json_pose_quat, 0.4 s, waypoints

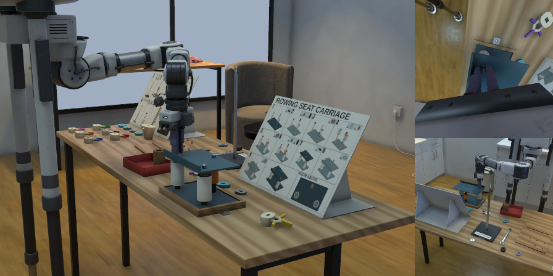R 448 -331 139, 0 1 -100, 91 42 1, 13. Base. Camera -299 -1731 539, 51 83 -23, 85 -52 0
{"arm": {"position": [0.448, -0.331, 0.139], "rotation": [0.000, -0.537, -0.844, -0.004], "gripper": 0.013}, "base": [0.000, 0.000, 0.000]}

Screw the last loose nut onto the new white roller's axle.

{"arm": {"rotation": [0.003, -0.695, -0.719, -0.003], "gripper": 0.028}}
